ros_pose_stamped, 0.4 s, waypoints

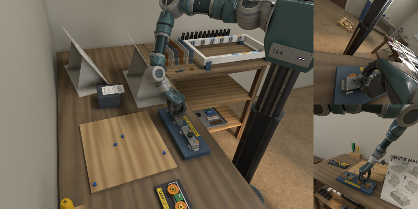R 223 -347 62, -1 0 -100, -42 91 1, 25, tips 14 28 124, 24 67 125, 6 67 126, -10 41 56, -22 41 51. Base. Camera 967 119 754, -63 -49 -60, -64 77 4
pose: {position: {x: 0.2226, y: -0.3467, z: 0.0622}, orientation: {x: 0.215, y: -0.977, z: -0.003, w: 0.004}}
gripper: {position: 0.0247}
thumb: {thumb_x: 0.0135, thumb_y: 0.0275, thumb_z: 0.1239}
index: {index_x: 0.0243, index_y: 0.0670, index_z: 0.1254}
middle: {middle_x: 0.0064, middle_y: 0.0675, middle_z: 0.1261}
ring: {ring_x: -0.0101, ring_y: 0.0414, ring_z: 0.0562}
little: {little_x: -0.0218, little_y: 0.0415, little_z: 0.0511}
base: {forward: 0.0000, left: 0.0000, turn_left: 0.000}

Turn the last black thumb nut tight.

pose: {position: {x: 0.2238, y: -0.3445, z: 0.0615}, orientation: {x: 0.594, y: -0.805, z: -0.004, w: 0.003}}
gripper: {position: 0.0280}
thumb: {thumb_x: 0.0140, thumb_y: 0.0259, thumb_z: 0.1239}
index: {index_x: 0.0242, index_y: 0.0681, index_z: 0.1255}
middle: {middle_x: 0.0064, middle_y: 0.0682, middle_z: 0.1255}
ring: {ring_x: -0.0101, ring_y: 0.0404, ring_z: 0.0602}
little: {little_x: -0.0218, little_y: 0.0404, little_z: 0.0545}
base: {forward: -0.0001, left: 0.0000, turn_left: 0.000}
